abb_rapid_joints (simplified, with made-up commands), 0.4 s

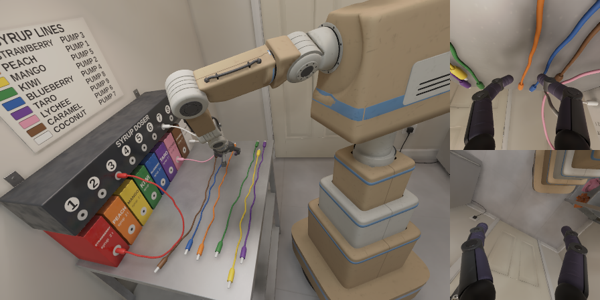R joints -15 138 25 136 -55 31 73, 272 -345 285, 0 0 -100, 0 100 0, 126, tips 0 -74 146, 0 74 147. L joints 29 93 -86 109 2 -4 -14, 303 477 30, 54 -21 -81, 32 95 -3, 41, tips 0 29 146, 0 -28 147. Torso joints 542. Base. Camera -477 569 609, 82 -8 -57, -25 -94 -22
T_ROB_R: MoveAbsJ [-14.9,137.9,24.8,135.6,-54.8,31.2,73.4], v10, fine, tool0;
T_ROB_R: g_MoveTo 126.1;
T_ROB_R: Set_thumb [0.0,-74.4,146.1];
T_ROB_R: Set_index [0.0,73.6,146.7];
T_ROB_L: MoveAbsJ [29.4,93.4,-86.3,109.5,1.6,-4.0,-14.3], v10, fine, tool0;
T_ROB_L: g_MoveTo 41.3;
T_ROB_L: Set_thumb [0.0,29.5,146.0];
T_ROB_L: Set_index [0.0,-28.4,146.8];
Set_torso [541.7];
Set_base [0.0,0.0,0.0];

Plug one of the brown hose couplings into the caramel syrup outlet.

T_ROB_R: MoveAbsJ [-14.9,138.0,24.9,135.7,-54.8,31.2,73.4], v10, fine, tool0;
T_ROB_L: MoveAbsJ [31.7,90.0,-82.4,94.5,-4.3,7.6,-16.6], v200, fine, tool0;
T_ROB_L: g_MoveTo 41.2;
T_ROB_L: Set_thumb [0.0,29.1,146.1];
T_ROB_L: Set_index [0.0,-27.9,146.3];
